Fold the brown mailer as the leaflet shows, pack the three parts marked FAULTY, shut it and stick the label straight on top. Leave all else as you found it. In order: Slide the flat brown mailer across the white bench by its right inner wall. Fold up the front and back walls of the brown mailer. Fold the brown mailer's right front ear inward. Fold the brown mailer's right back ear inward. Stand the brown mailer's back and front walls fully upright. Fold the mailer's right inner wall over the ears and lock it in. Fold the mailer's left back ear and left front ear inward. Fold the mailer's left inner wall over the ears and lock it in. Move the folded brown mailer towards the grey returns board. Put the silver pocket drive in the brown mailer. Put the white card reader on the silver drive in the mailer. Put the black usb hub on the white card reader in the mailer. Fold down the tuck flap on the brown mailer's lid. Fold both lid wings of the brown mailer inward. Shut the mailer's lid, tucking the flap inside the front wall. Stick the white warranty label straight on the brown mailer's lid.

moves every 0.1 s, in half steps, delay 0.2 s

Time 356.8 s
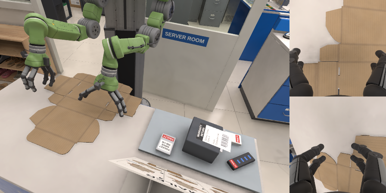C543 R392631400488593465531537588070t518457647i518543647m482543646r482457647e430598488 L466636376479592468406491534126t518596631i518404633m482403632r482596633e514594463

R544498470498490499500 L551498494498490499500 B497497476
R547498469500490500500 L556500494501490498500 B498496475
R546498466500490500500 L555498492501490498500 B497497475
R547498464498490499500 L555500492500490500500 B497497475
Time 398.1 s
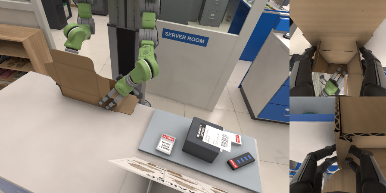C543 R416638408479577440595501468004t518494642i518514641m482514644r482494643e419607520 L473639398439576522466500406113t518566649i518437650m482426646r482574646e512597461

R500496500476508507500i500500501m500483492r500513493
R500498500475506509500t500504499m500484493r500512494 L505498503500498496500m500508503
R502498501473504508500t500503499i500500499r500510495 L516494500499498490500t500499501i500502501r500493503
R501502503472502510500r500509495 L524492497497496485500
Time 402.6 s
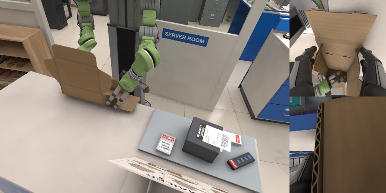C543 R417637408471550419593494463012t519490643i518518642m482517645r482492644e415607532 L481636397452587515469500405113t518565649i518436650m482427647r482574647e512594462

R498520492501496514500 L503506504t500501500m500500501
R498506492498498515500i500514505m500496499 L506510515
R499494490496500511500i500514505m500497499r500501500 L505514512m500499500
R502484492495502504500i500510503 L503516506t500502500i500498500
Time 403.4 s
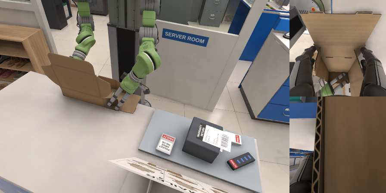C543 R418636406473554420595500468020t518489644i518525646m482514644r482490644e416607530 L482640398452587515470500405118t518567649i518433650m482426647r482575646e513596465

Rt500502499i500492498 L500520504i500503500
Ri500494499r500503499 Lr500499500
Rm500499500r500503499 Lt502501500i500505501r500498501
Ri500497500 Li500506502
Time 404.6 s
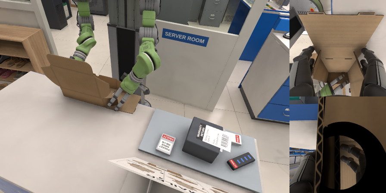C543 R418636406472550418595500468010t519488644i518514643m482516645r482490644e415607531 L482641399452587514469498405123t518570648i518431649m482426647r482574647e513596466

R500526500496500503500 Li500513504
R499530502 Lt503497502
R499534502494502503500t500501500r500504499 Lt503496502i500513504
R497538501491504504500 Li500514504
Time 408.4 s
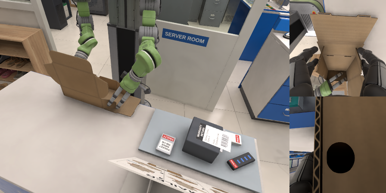C543 R419637407472553420593495464003t518486645i518505644m482506646r482487645e415607531 L483636395457589516466501406094t519556647i518446647m482435647r482574647e512593461

R500508500 L499498502497500496500t500495500i500511500
L501498503497500496500t500496500i500512500
L500498500498500495500t500497500i500511500
L500500500498500495500t500497500i500505500
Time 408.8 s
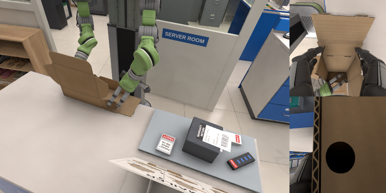C543 R419637407472554420593495464003t518486645i518505644m482506646r482487645e415607531 L483636395459590515466500406076t519551647i518458647m482433647r482574647e512593462

Lt500497500i500504500
Ri500470480 L499498502497500496500t500497500i500501500
L500498500498500495500t500497500
L502498501498500495500t500497500i500499500
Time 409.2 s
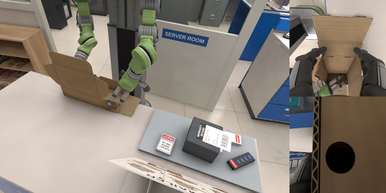C543 R419637407472554420593495464003t518486645i518505644m482506646r482487645e415607531 L483636395462592513466500406067t519547647i518464647m482433647r482574647e512593462

L499498502498500495500t500497500
L496498503498500492500
L492496502496500491500t500498500
L491496504495502488500
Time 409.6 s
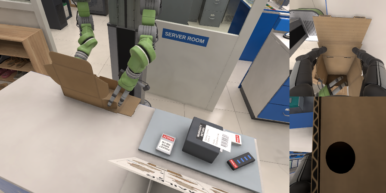C543 R419637407472554420593495464003t518486645i518505644m482506646r482487645e415607531 L484636395467593512466500406064t519543647i518464647m482433647r482574647e511593462

L493498505495502488500
R499506502 L491498504497500489500t500499500
L491498504497500489500t500502500i500513497m500513502r500486504
Rm500462472 L490498506497500489500t500490499i500529492m500533503r500466507
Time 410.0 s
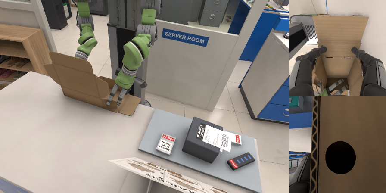C543 R419637407472554420593495464003t518486645i518505644m482506646r482487645e415607531 L482635395474596509466500406062t519542647i518464647m482433647r482574647e510592464

L484498507497500489500t500478496i500539484m500550499r500448504
L474498511497500489500t500479496i500530487m500544497r500453501
L463498514496500491500t500475491i500526488m500540486r500460490
L464498515497500494500t500511503i500465513m500491498r500503493
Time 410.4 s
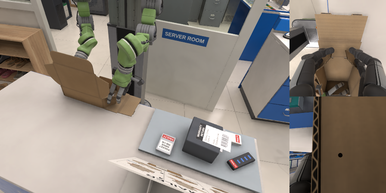C543 R419637407472554420593495464003t518486645i518505644m482506646r482487645e415607531 L480635396481598507466500406013t519526644i518497636m482467649r482539653e509592464

L479498509i500462514m500477501r500516494
Li500464510m500470503r500522497
L499500502500500500500m500479501r500516498
Lm500485500r500511499
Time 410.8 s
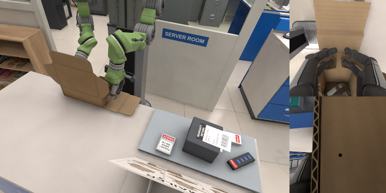C543 R419637407472554420593495464003t518486645i518505644m482506646r482487645e415607531 L475635398485599505466500406039t519531646i518476646m482472646r482529645e508593465

Lr500508500
R499500502500500500500 L499500502m500493500r500505501
Lm500496500r500503502
Ri500471481r500537476 Lm500498501r500501503
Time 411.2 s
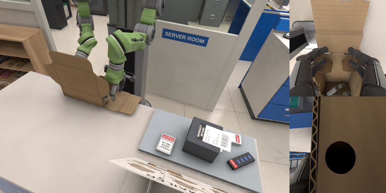C543 R419637407473554420594495465003t518486645i518505644m482506646r482487645e415607531 L475635398485599505466500406051t519534647i518466646m482459646r482539644e508593465

Lm500500501r500500502
Lm500502501r500498502
Lm500504500r500497501
R502500501497502501500 L496498503m500504500r500496501
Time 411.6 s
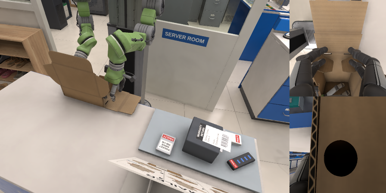C543 R419637407473554420594495465003t518486645i518505644m482506646r482487645e415607531 L475635398485599505466500406051t519534647i518466646m482459647r482539646e508593465

R502504501496502500500 L490498506499500497500m500504500
R502506501496504500500 L486498508m500504500r500497500
L489500508499500497500m500504500r500498500
R502506501497502501500 Lr500498500
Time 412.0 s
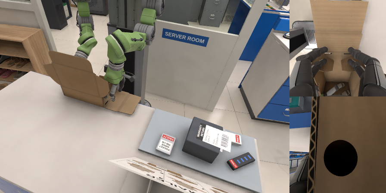C543 R419637407472553420593495464003t518486645i518505644m482506646r482487645e415607531 L474634399486599505466500406051t519534647i518466646m482464647r482535647e507592465

hold
hold
Lr500500499
L499498502t500503500i500497501m500497500r500503499
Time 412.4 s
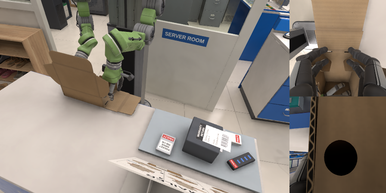C543 R419637407472553420593495464003t518486645i518505644m482506646r482487645e415607531 L473635399487599505466500406051t519534647i518466646m482467647r482533647e507593465

L490498506t500508500i500492500m500490499r500511499
L479500509t500509500i500491500m500487499r500514499
L474500511m500487499r500514499
Ri500472482m500462471 L475498509m500490500r500510500
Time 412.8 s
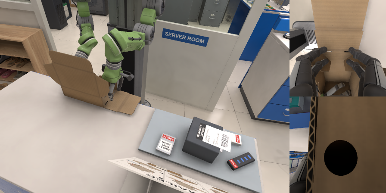C543 R419637407472553420593495464003t518486645i518505644m482506646r482487645e415607531 L471635400487599505466500406064t519540647i518460646m482461646r482539646e507593466

L476498510m500493500r500507500
L479500509
L486500508r500503500
L494502503
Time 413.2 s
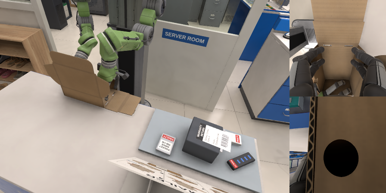C543 R419637407472553420593495464003t518486645i518504644m482506646r482487645e415607531 L466634401487599505466500406070t519543647i518457646m482456647r482546646e506593465

Lm500497500r500501500
L502502501r500499500
Lm500499500r500498500
R497506501 L499502502m500501500r500498501 B500501500
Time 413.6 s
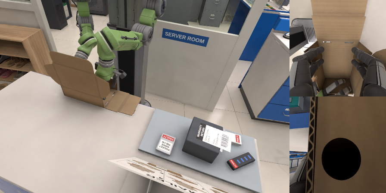C543 R419637407472553420593495464003t518486645i518505644m482506646r482487645e415607531 L465634402487599505466500406070t519543647i518457646m482453646r482547646e505593465

R494506503 L496502503r500497501 B500503500
R490506506 L493502505m500501500 B500506500
R485506506 L490502506m500501500r500498500 B500508500
R483506506 L484502507m500502500r500498500 B500509499
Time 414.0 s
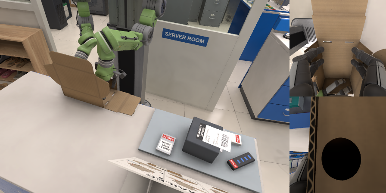C543 R419637407472553420593495464003t518486645i518505644m482506646r482488645e416607531 L465634402487599505466500406070t519543647i518457646m482455646r482544647e506593465

R480506507 L482502508 B500511499
R476506510 L479502509 B500513500
R473506512 L476502510m500501500 B500514500
R473506512i500472483 L476502510500498500500 B501515499
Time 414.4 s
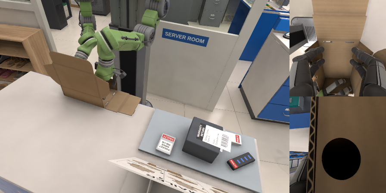C543 R419637407472553420593495464003t518486645i518505644m482506646r482488645e421606532 L465634402487599505466500406070t519543647i518457646m482456646r482543647e509593463

R471506511 L474502511 B501516499
R468506512 L472502510 B500516499
R468506512 L472502510 B500516500
R468506512 L471502511 B500517500
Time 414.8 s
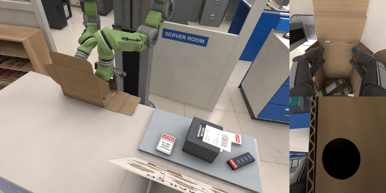C543 R419637407472554420593495464003t518486645i518505644m482506646r482488645e429605533 L465634402487599505466500406070t519543647i518457646m482457646r482542647e513594460

R468506512 L471502511m500500501r500501499 B500517500
R471506511 L474502511 B500515499
R474506511496500500500 L476502510 B501514499
R474508511 L476502510r500502500 B501514499
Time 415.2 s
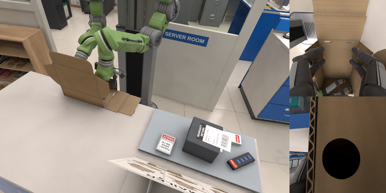C543 R419637407472553420593495464003t518486645i518505645m482506646r482488645e438605534 L465634402487599505466500406070t519543647i518457646m482457647r482542646e518594457

R475506509 L479502509 B500513500
R480506507 L483502506 B500511500
R483506506 L485500506r500502500 B500508500
R485506506i499473483m499461470r499537475 L488500505m500500499 B500507500
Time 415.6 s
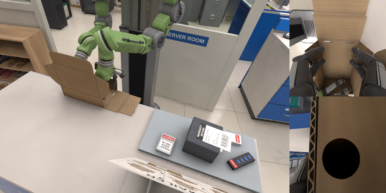C543 R419637407472554420593495464003t518486645i518505645m482506646r482487645e446604533 L465634402487599505466500406070t519543647i518457646m482458647r482542646e521594455

R489506503 L491500504 B500505500
R494506503 L495500502m500499499
Lm500498500r500502501
Lm500497500
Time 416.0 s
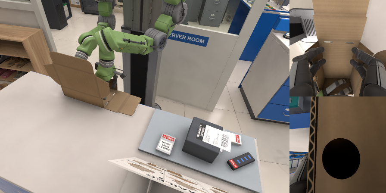C543 R419637407472553420593495464003t518486645i518505645m482506646r482488645e449604533 L465634402487599505466500406070t519543647i518457646m482459646r482543646e522594454

hold
hold
R500504500500500500500 L544492486498500495500t500495500i500505500m500505500r500496500
R500506500 L588482473496502491500
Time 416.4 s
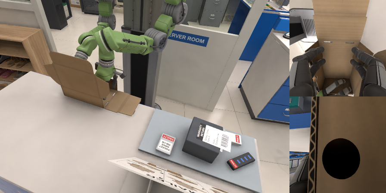C543 R419637407472553420593495464003t518486645i518505645m482506646r482488645e449604533 L465634402487599505466500406070t519543647i518457646m482458646r482544647e522594454

R500510500 L611474481492500486500t500495500i500505500m500505500r500496499
R502514501 L611474497487500486500t500496500i500504500m500503500r500495499
L611490511471500495500r500495500e566504587
Ri499473484m499461470r499537475 L608512516453500506500t500497500i500505500m500505500r500495500
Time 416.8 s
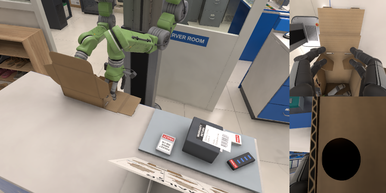C543 R419637407472554421593495464003t518486645i518505645m482506646r482487645e449604533 L482630398493600500466498406060t519538647i518462646m482463646r482540647e529592459

L598532517442498514500t500491498i500513498m500514498r500488498
L583544516443498516500t499500500i500500501m500499500r500499500
L549558506460498514500i500496500m500496500
L515562490480500507500i500494501m500493501
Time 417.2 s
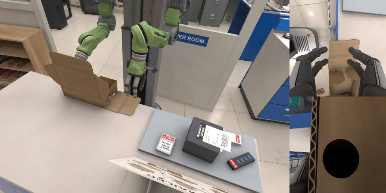C543 R419637407472554421593495464003t518486645i518505645m482506646r482487645e449605532 L504634400488594468467466412045t519531646i518470646m482471646r482531646e546598489

L493544464t500502500
L483518447
L486502460
hold
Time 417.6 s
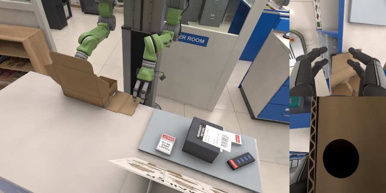C543 R419637407472554421593495464003t518486645i518505645m482506646r482488645e449605532 L506644396484588456469453417055t518536647i518465647m482465647r482535646e546601492

L498498499
L500498500
hold
hold
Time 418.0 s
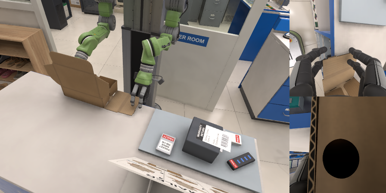C543 R419637407472554421593495464003t518486645i518505645m482506646r482488645e449605532 L505643393484588456469453417055t518536646i518465647m482464647r482535647e545601490

L499502497
L500502496
Ri499474484m499461469r499537475
hold
hold
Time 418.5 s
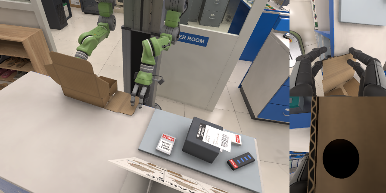C543 R419637407472554421593495464003t518486645i518505645m482506645r482488645e449605533 L505644392484588456469453417055t518536646i518465647m482464647r482535647e545601490

L497474496499500502500
L494448494497502501500
L489436499495502502500
L485436503493500505500
L480436503494494511500
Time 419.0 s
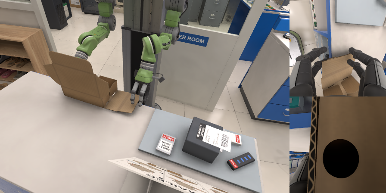C543 R419637407472554421593495464003t518486645i518505645m482506645r482487645e449605532 L504635392483587454469451419055t518536646i518465647m482463647r482535647e545600489

L477440501500488516500m500502500
L475450500512480523500
L476464498523472529500
L480478496528468532500m500503500
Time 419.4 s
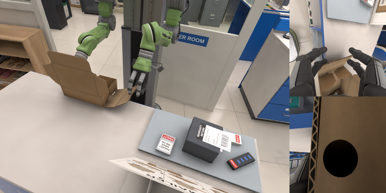C543 R419637407472554421593495464003t518486644i518505645m482506645r482487645e449605532 L500624393478585452478448418055t518536646i518465647m482463647r482535647e544599486

L481486494533466532500
L480492496536464529500m500504500
L479496497539464528500
L479500497540464527500m500503499
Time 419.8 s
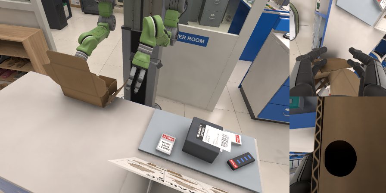C543 R419637407471554421593495463003t518486644i518505645m482505645r482487645e449605532 L495619393468588465512468406055t518536646i518465647m482464647r482535647e540599478

L477502496539464524500
Rt501523488i499473485m499462470r499538475 L476502498540464522500m500500499
L474502502541464520500m500499500
L473504503540464518500m500498500
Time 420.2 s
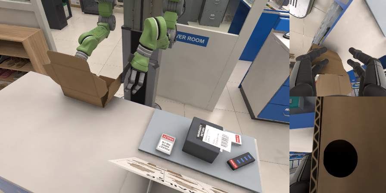C543 R419637407472554421593495463003t518486644i518505645m482505645r482487645e449605532 L491619393459589481540499408055t518536646i518465647m482468646r482535647e537599470

L472506505542464514500m500497501
L472506505542462514500
L471504507541462513500m500497501
L466506508542460512500
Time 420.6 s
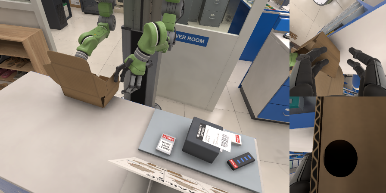C543 R419637407472554421593495463003t519486644i518505645m482505645r482487645e449605532 L485620394451587496561531427055t518536646i518465647m482466646r482535647e535599463

L456510510540460511500m500498500
L450516509540466506500m500498500
L449522506536472501500
L451528498514476496500m500499500
